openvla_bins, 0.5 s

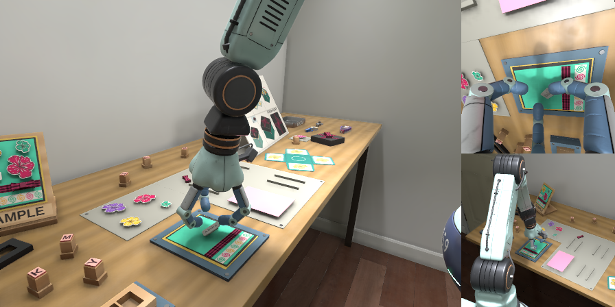R -42 123 524, -17 89 43, 28 46 -84, 36, tips 0 -26 132, 23 13 132, -22 13 133. Base. Camera 308, 2 -95 -31

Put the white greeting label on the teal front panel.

122 132 116 140 71 106 63 128 128 128 127 128 128 128 128 128 128 128 128
